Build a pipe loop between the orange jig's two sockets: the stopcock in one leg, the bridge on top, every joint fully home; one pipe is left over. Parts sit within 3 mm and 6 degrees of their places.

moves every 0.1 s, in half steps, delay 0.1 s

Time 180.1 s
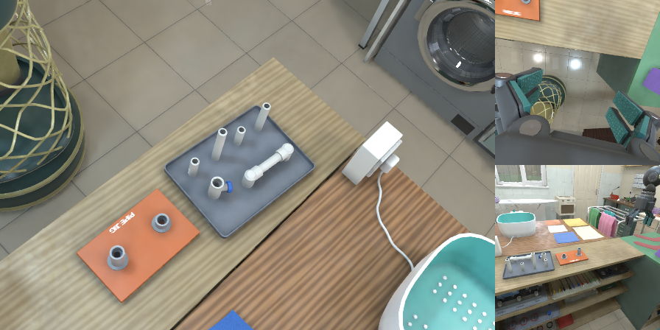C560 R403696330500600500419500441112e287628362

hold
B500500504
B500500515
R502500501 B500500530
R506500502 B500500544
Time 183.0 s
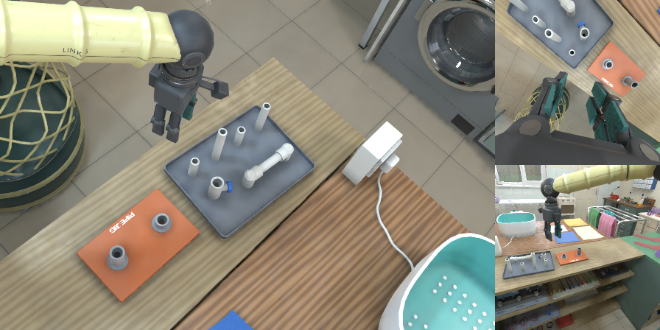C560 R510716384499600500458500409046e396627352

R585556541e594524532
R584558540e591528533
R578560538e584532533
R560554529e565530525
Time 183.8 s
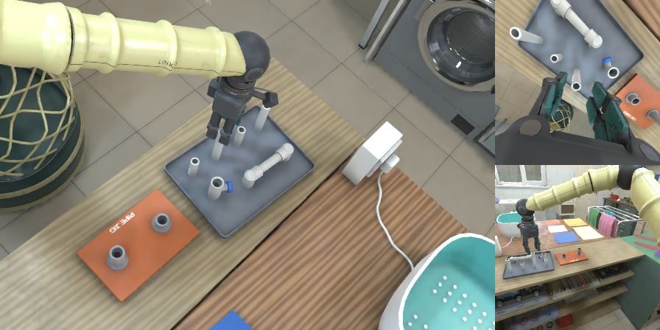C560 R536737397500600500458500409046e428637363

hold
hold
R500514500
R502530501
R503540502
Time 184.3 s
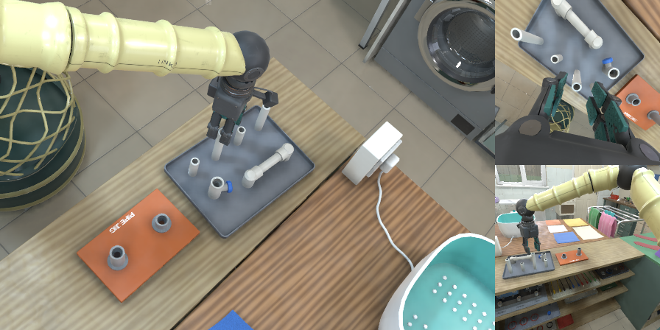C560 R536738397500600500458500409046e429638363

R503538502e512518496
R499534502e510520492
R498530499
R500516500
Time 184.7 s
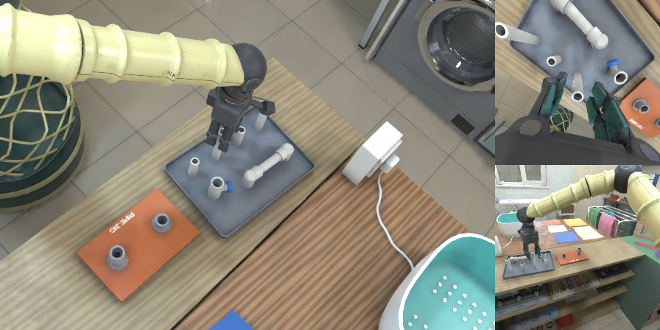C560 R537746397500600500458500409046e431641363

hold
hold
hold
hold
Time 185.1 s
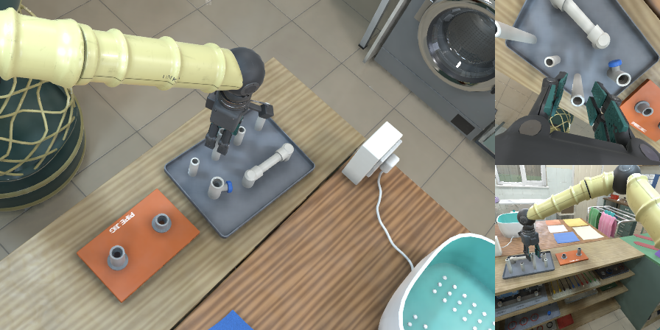C560 R537748397500600500458500409046e432642363

R499500502500500500460
R499500502500500500460
R499500502500500500460
R499500502500500500466
hold
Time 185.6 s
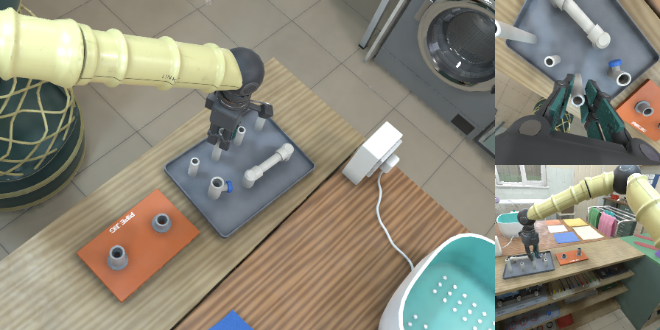C560 R536748397500600500458500409016e432642363

hold
R500478500
R498454499
R493428493e473474497
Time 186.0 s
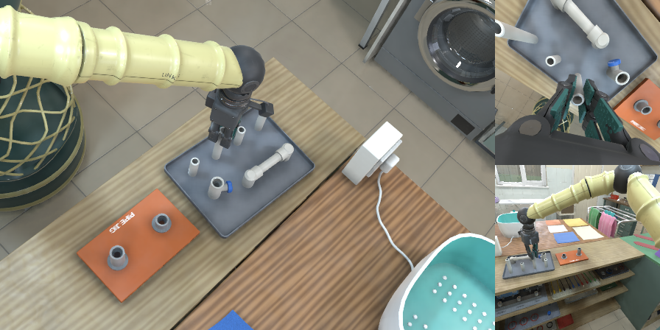C560 R536745397500600500458500409016e431641363

R485416483e462472492
R468424460e448474481
R455444440e435480467
R445466426e432490458
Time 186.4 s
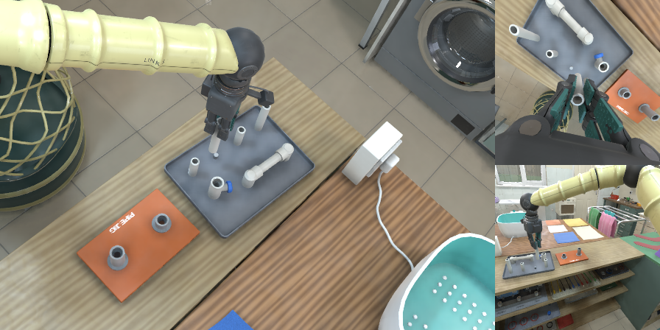C560 R531729391501600500458500409016e423635361

R440484423e431500455
R439492422e430504457
R439496422e429506459
R440494420e431510460
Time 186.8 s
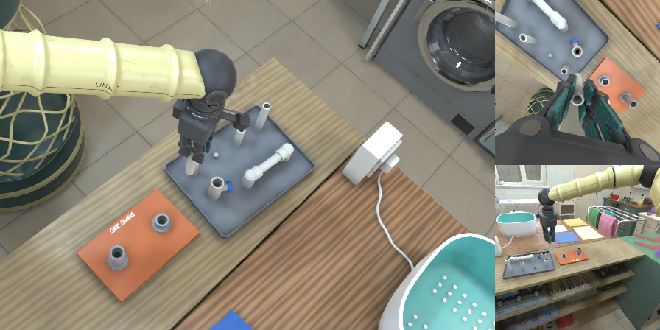C560 R518725374501600500458500409016e407634351

R438496419e430512461
R440496420e429514466
R439496422e430516469
R439496422e430518469
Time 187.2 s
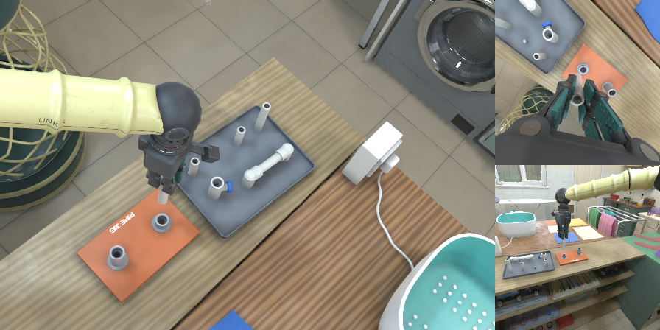C560 R505725355501600500458500409016e390637342

R439496422e433520471
R441500421e434522474
R443504427e439524477
R456510443
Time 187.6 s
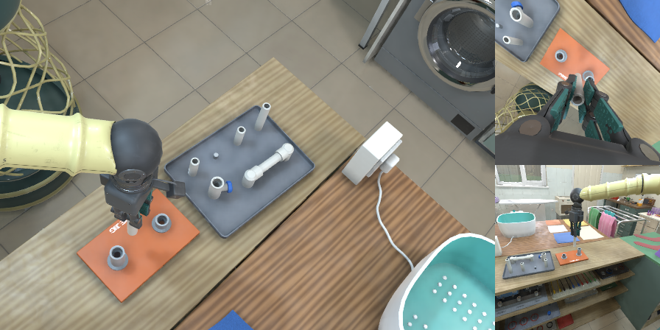C560 R491725338500600500458501409016e375642335

R472516463
R489512483
R497504498
R499498502
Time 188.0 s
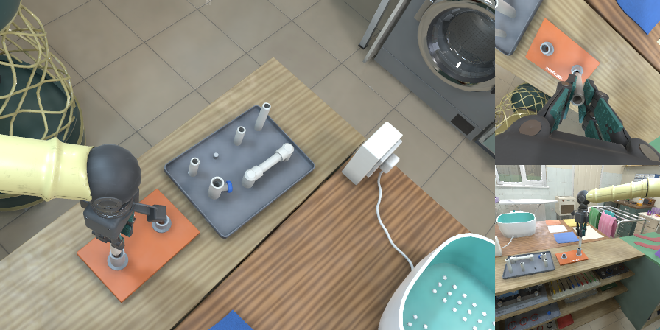C560 R486727331500600500458500409016e368645332

hold
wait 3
R501498503
R502498504
hold
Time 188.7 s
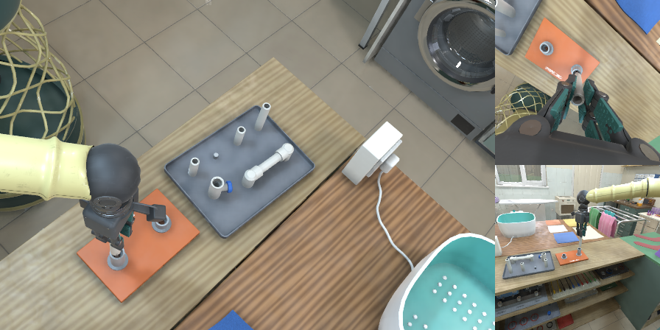C560 R485727331500600500458500409016e368645332

hold
hold
R502512504
R504526505
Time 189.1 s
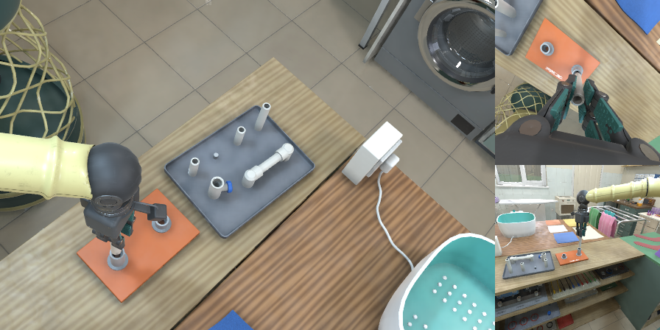C560 R486727331500600500458500409016e368645332

R504526505
R501520503
R499518502e500512493
R499520502
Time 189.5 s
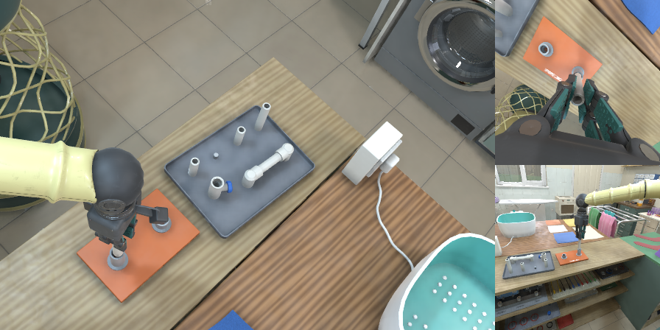C560 R486732332500600500458500409016e369646332

R502522501
R502516501
R501508503
hold
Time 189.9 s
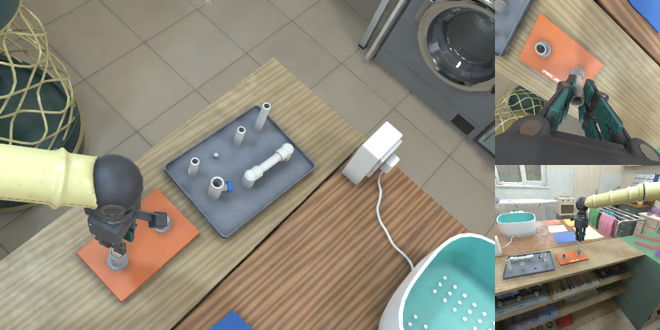C560 R486737331500600500458500409016e370648331

hold
hold
R499502502
R499504502
hold
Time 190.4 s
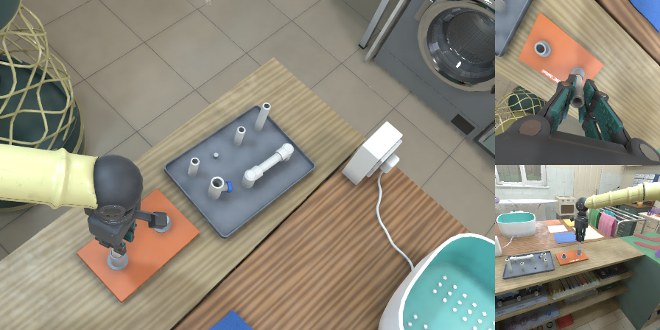C560 R486737332500600500458500409016e370648331

R502500501
hold
hold
hold
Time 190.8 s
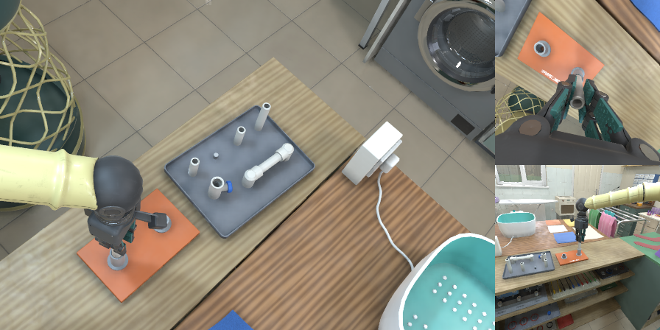C560 R486738332500600500458500409016e370648331

R501502503
R501504503
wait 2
R500506500
hold
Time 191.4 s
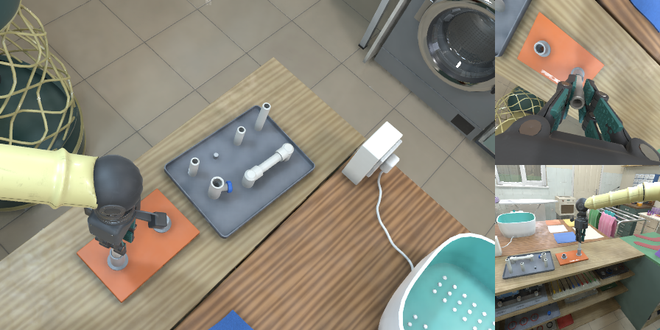C560 R486738332500600499458499409016e370648331

hold
R501502503
R499500502500500500530
R499498502
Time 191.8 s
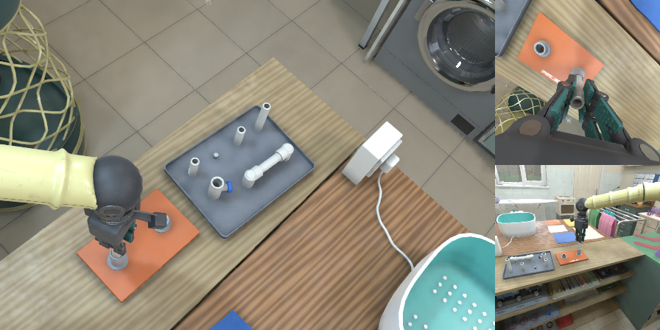C560 R486738332500600500458500409016e370648331

hold
hold
hold
hold
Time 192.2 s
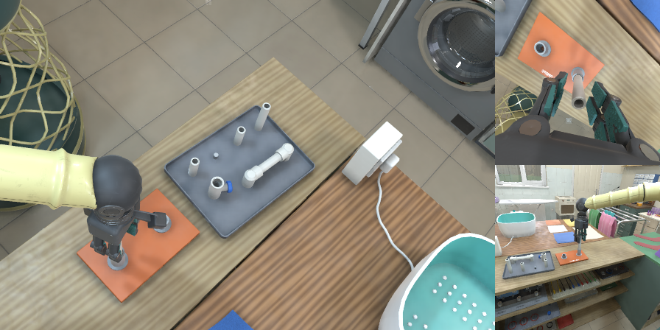C560 R486738332500600500458500409046e370648331

hold
hold
hold
hold
R500478500
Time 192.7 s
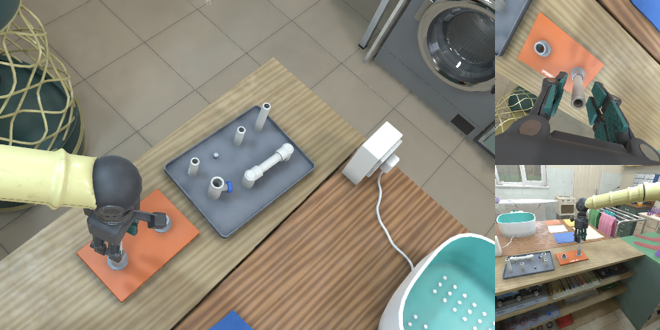C560 R486738332500600500458500409046e370648331

R501452503e492490505
R507428512e493480510
R515420524500498500500e505470518
R534446551500496500500e529468521
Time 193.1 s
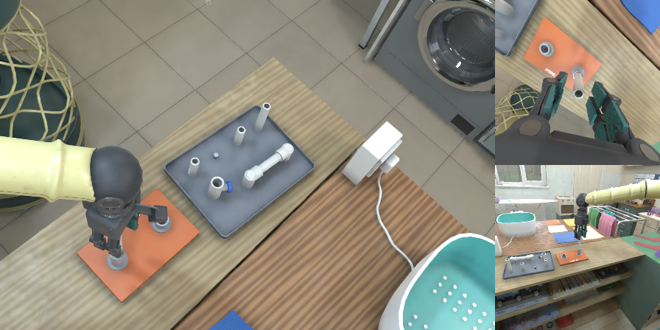C560 R486729332500600500458500409046e369645332

R549482572500496500500e552474522
R556512582499496502500e566480524
R555528581500496500500e570488521
R553536580501496498500e570492521
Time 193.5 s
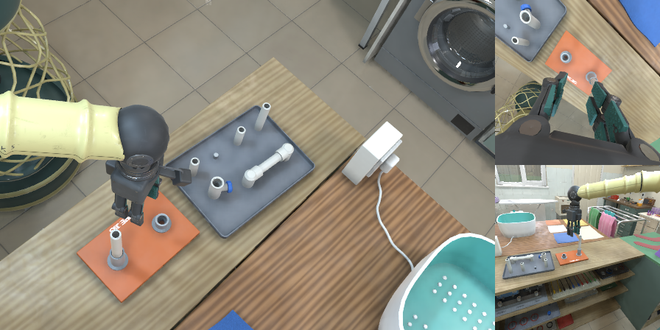C560 R496723346500600499461499408046e379639337

R555536581503494499500e572494525
R556536582e575498527
R555536581500496500500e574500529
R553540580500496500500e574502529
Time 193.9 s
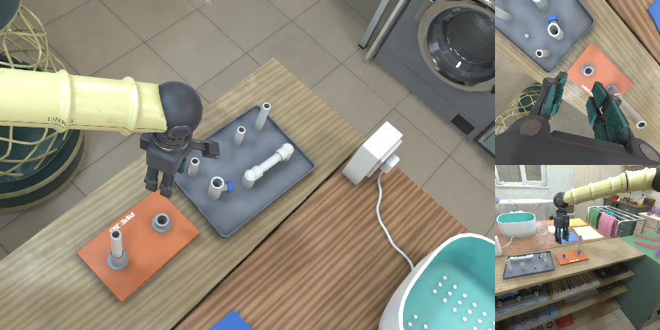C560 R508730364500600500464500407046e395638343

R551546576501496498500e572508528
R546556568501496498500e567514525
R538564558501494498500e562522521
R524562537e545522512
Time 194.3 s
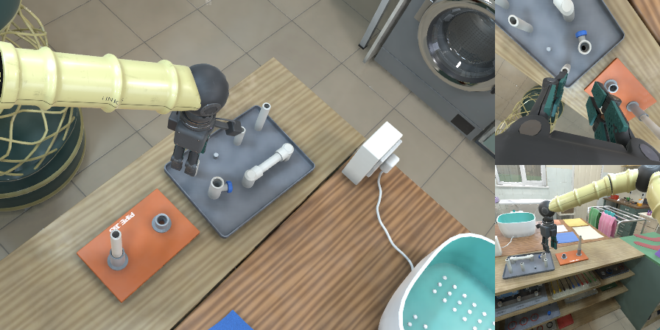C560 R519741380499600500467499406046e412639350

R511550517e525520502
R502528504
hold
R499500502
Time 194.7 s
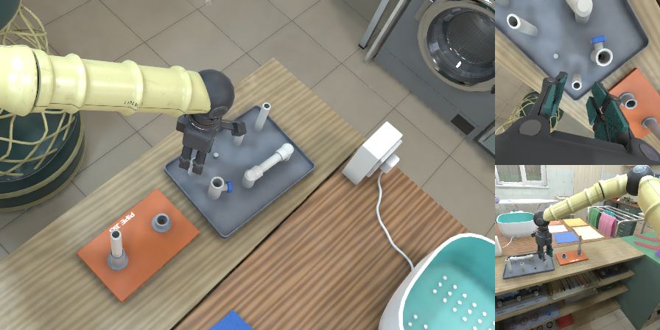C560 R523751385500600500468500405046e419643352

hold
R500500500500498500500
hold
hold
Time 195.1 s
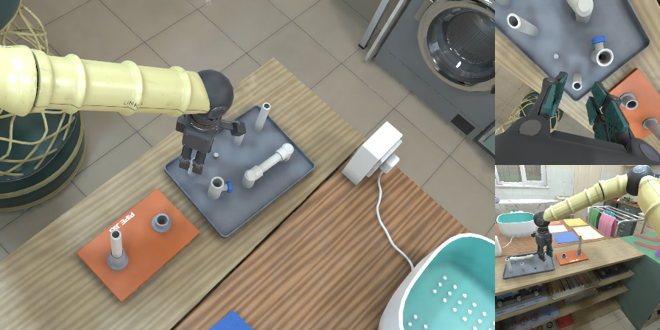C560 R523751386500600500469500405046e419643352

hold
R502514501
R502528501
R502536501
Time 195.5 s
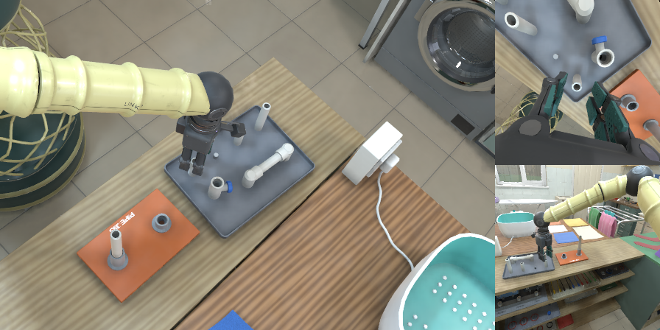C560 R523754385500600500469500405046e419644352

R502534501
R502530501e509516497
R500526500e508516495
R500516500e504508498
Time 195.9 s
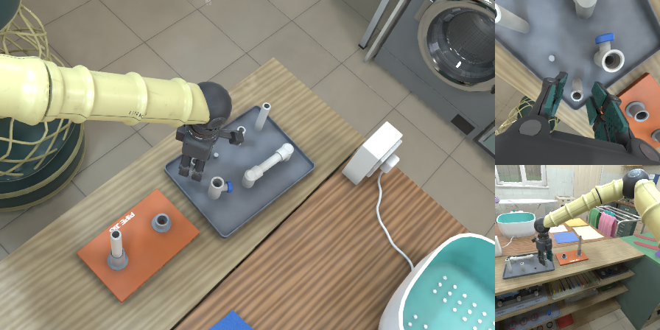C560 R523761386500600500469500405046e422647352

Re500502500
hold
hold
hold
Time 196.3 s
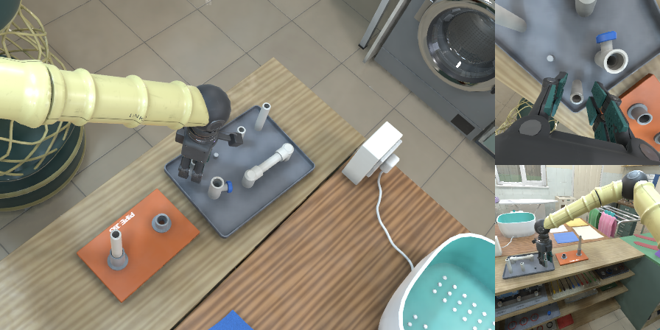C560 R523762386500600500469500405046e423648351

hold
R499500502
hold
hold
R500500500
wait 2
R499500502500500500460
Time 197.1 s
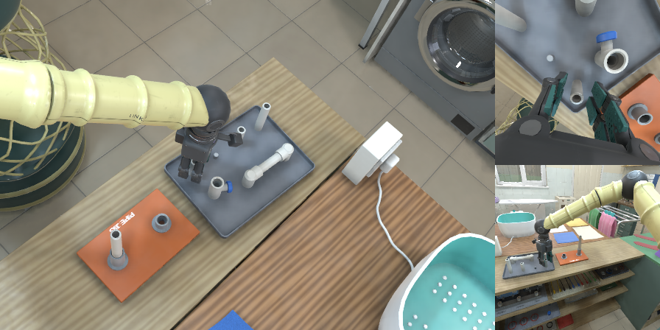C560 R523762385500600500469500405046e423648351

R501500503500500500460
R502500501500500500460
R502500501500500500468
hold
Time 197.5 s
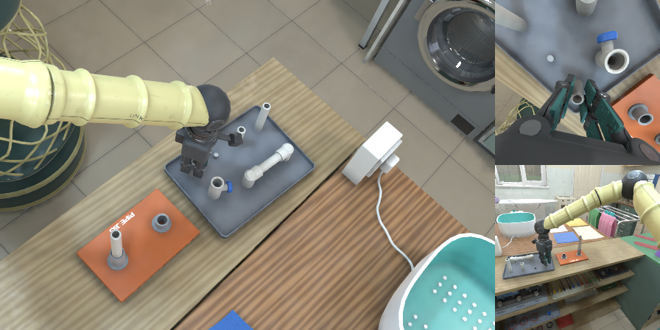C560 R523762386500600500469500405016e423648352

R499500502
hold
hold
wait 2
R500476500
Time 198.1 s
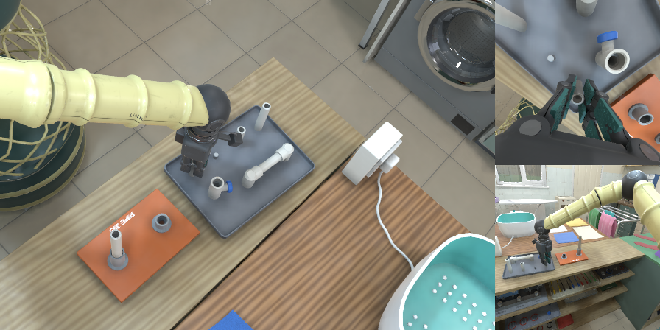C560 R523762386500600500469500405016e423648352

R498452496
R486436474498494499500e459480485
R473436447500488500500e441488469
R463452421500484500500e432500461
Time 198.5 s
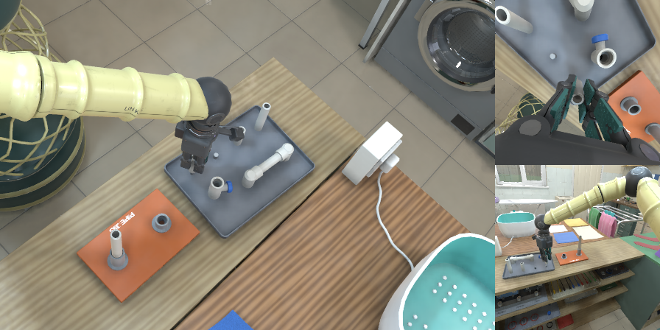C560 R522754383500600500471500404016e418644351

R457476408499482502500e432510458
R454490406499482502500e435518457
R456498410499482502500e439518462
R465510429500484500500e455520471
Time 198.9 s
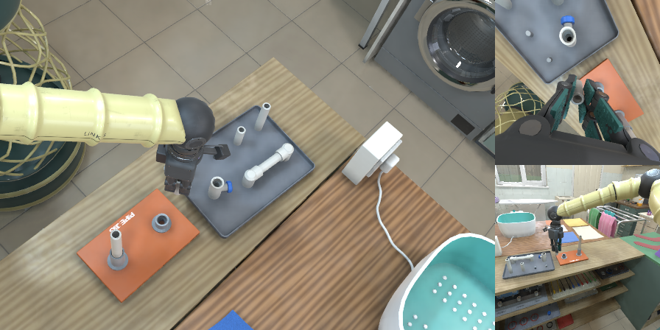C560 R513747364500600500484500401016e403646341

R477518454500490500500e473518480
R488512478e488510490
R495502492497498501500
hold
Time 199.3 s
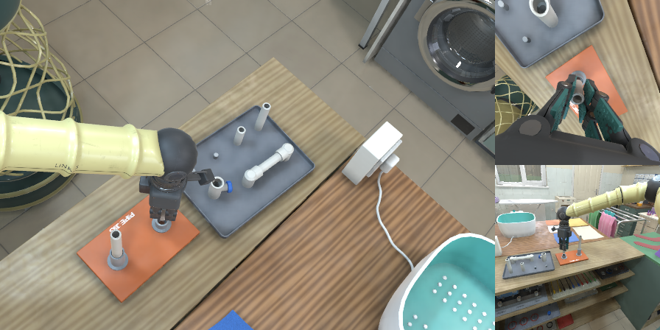C560 R507749353500600501492501400016e395650336

R501500503
hold
R501500503
hold
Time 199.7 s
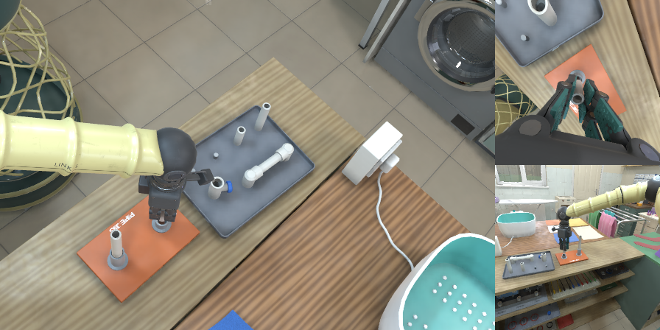C560 R507750352500600500492500400016e395650336

hold
R502498501
hold
R502498501
R502498501
hold
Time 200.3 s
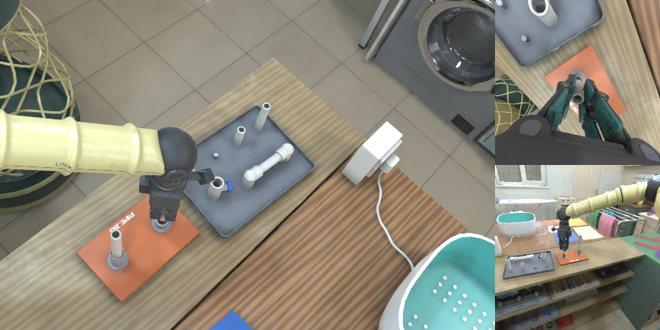C560 R507749353500600500492500400016e396649336

hold
R500510500
R499520502
R499520502
R500514500
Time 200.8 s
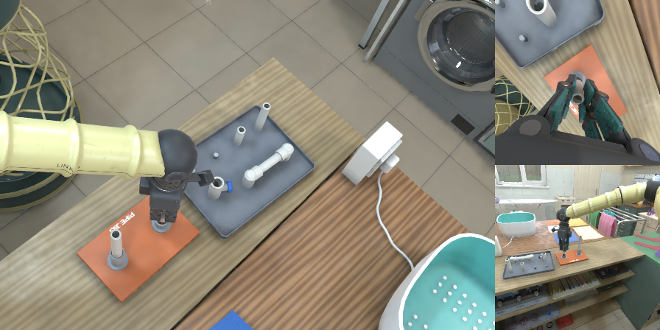C560 R507751353500600500492500400016e396650336

R500510500
R499510502
R499512502
R500516500
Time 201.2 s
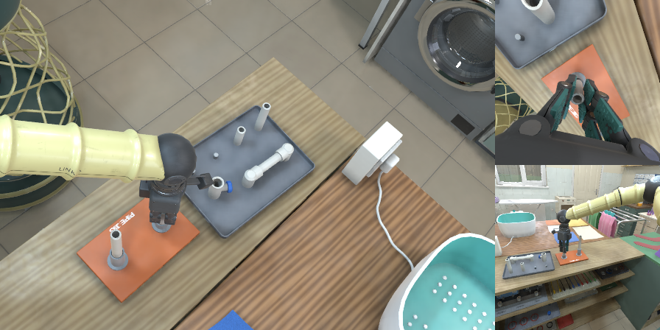C560 R507754353500600500492500400016e397651336

R502522501
R502516501
Re499512494
hold
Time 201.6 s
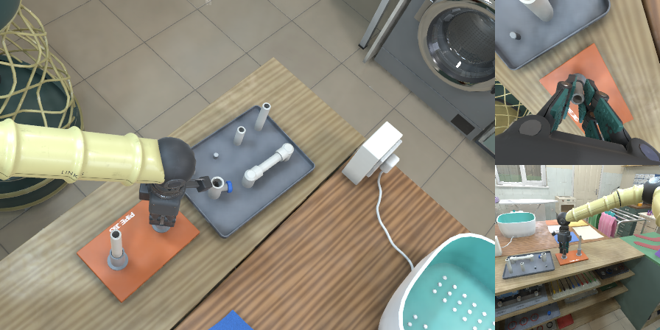C560 R507758353500600500492500400016e398652336

hold
hold
hold
R500500500500500500530
hold
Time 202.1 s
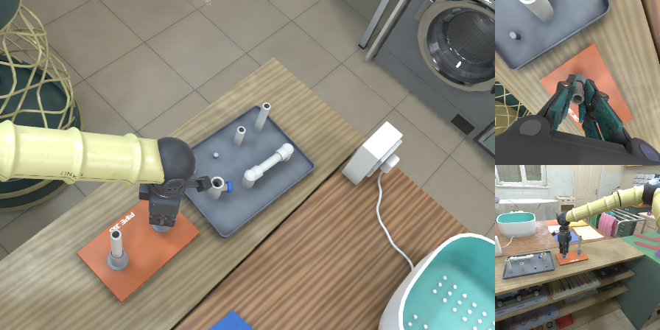C560 R507758353500600500492500400016e398653335

hold
R501498503
hold
hold
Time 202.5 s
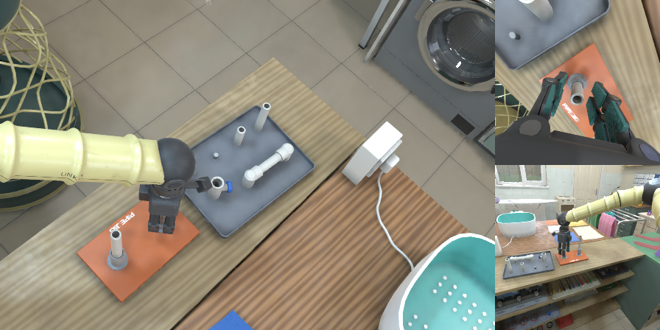C560 R507758353500600500492500400046e398653335

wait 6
R499500502
hold
hold
hold
R500480500
R502458501500500500512
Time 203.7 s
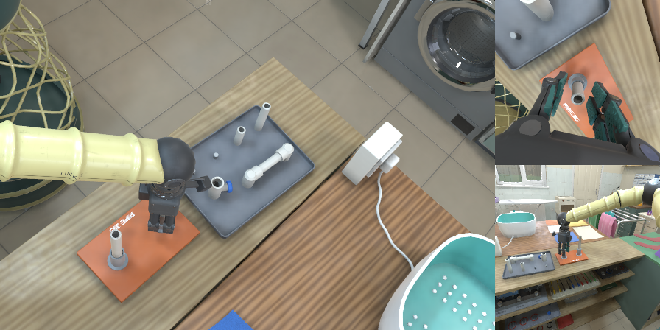C560 R507757353500600500492500400046e398653335

R507436507500496500500
R518428516500492500500
R543448533500488500500e532484521
R565478547500486500500e562498526
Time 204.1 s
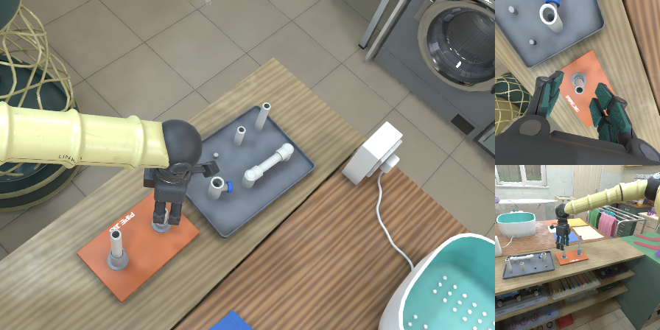C560 R510744355501600500496500400058e397648338

R575506553499486502500e577506531
R572522551500486500500
R567530551500484500500
R564534549500484500500
